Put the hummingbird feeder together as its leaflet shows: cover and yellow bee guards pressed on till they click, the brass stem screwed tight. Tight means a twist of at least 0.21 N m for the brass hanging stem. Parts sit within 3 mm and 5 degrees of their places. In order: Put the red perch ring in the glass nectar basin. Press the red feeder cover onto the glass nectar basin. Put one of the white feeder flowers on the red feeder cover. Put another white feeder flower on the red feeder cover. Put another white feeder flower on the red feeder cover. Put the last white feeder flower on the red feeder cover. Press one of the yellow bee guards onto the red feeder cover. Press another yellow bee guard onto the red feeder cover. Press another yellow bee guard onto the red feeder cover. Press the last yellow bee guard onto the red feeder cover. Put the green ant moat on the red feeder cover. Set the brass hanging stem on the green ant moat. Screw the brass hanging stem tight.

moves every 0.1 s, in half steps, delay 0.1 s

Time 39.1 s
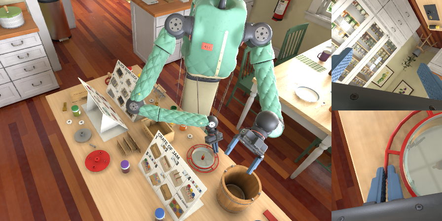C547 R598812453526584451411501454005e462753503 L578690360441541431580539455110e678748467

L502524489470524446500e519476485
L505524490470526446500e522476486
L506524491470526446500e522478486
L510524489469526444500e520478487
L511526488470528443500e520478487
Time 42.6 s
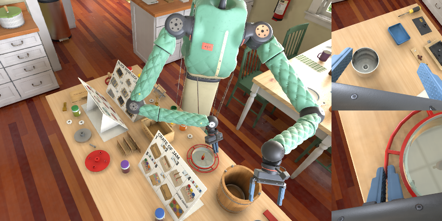C547 R598812453526584451411501454005e461753503 L614729340490570429401497511110e713716460

L502498503500502496500
L499496503
hold
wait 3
L498494504
L496492505
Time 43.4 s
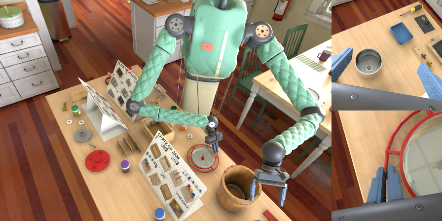C547 R598812453526584451411501454005e461753503 L615729340491570429401500513110e713715460

hold
hold
hold
R498498501500500500510
hold
hold
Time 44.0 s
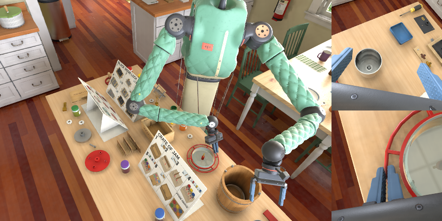C547 R598812453526584451411501454015e461753503 L615729340491570429401500513110e713715460

hold
R499490503
R499476503
R493460497500502500500
R479442485497510499500
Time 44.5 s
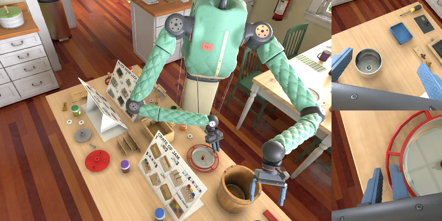C547 R598808453525584451411501455015e461752502 L615729340491570429401500513110e713715460

R461432473496516498500
R447426463493520497500
R439424456493522497500
R434426457494520499500
R434426457496518500500
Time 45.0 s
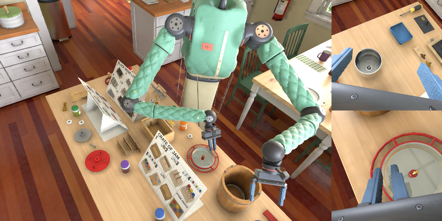C547 R584789443518581444404501471015e452745501 L615729340491570429401500513110e713715460

R436426456496516500500
R435424458497514499500
R433426460497512499500e458460498
R433424460497510499500
R435426461496508500500
